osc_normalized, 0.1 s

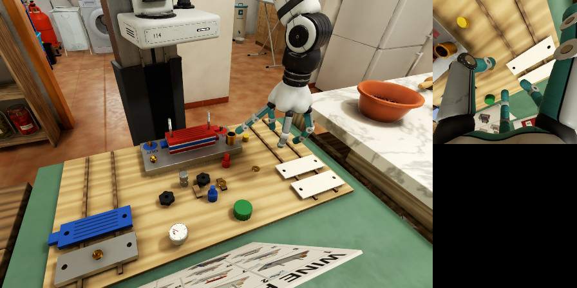R 636 71 127, 0 0 -100, 97 -24 0, 65, tips 0 -41 147, 112 -36 129, 24 32 146, -24 33 147, -113 -37 129. Base. Camera 914 -370 481, -61 48 -63, 60 80 3

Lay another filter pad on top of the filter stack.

[0.084, 0.072, -0.074, 0.000, 0.000, 0.000, 0.18, 0.000, 0.000, 0.000, 0.000, 0.000, 0.000, 0.000, 0.000, 0.000, 0.000, 0.000, 0.000, 0.000, 0.000, 0.000, 0.000, 0.000, 0.000]
